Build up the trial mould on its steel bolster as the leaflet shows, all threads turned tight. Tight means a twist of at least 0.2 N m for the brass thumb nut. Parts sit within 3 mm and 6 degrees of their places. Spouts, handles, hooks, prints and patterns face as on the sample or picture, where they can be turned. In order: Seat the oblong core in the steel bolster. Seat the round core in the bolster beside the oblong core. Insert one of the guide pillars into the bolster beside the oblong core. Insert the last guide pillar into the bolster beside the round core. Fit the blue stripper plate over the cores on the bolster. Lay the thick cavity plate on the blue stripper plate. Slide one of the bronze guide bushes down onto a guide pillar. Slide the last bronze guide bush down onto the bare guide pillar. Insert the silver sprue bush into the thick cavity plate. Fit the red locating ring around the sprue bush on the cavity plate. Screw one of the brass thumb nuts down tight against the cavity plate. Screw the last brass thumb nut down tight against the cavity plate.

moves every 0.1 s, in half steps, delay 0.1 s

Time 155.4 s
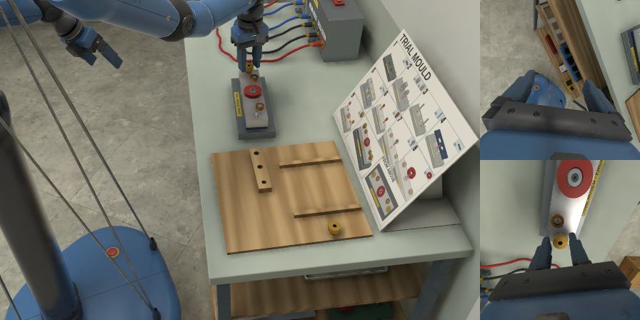C544 R507723576500600500417500445036e463647512 L407714569542587526582476448094e315643516

R498500500500390500500
R500500500500390500500
R500500500500390500500
R500500500500390500464
R500500500502390500500
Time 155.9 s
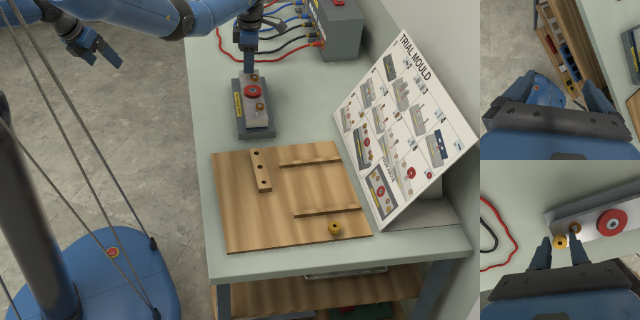C544 R507723576500600499516500401036e463647512 L407714569542587526582476448094e315643516

R500498500502398500500
R500500498500438500500
R500500500500478500500
hold
hold
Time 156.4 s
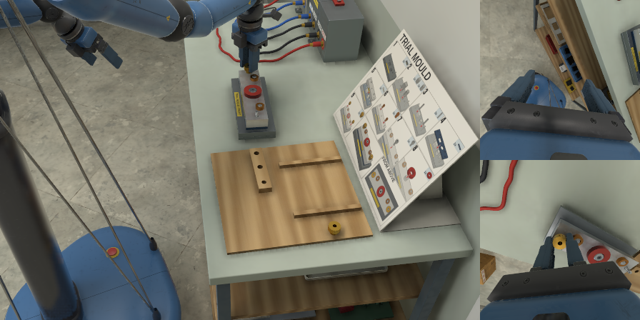C544 R507723576500600500569500428026e463648512 L407714569542587526582476448094e315643516

hold
hold
R500500500500548500500
R500500500500594500500
R500500500500608500500
R500500500500610500500
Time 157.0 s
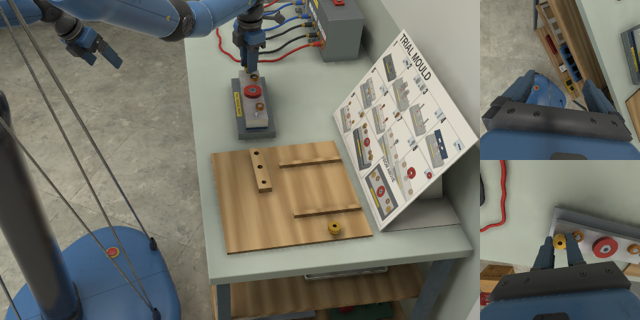C544 R507723576500600500540500408026e463648512 L407714569542587526582476448094e315643516

R500498500500610500500
R500498500500610500500
R500498500500610500500
R500498500500610500500
R500498500500610500500
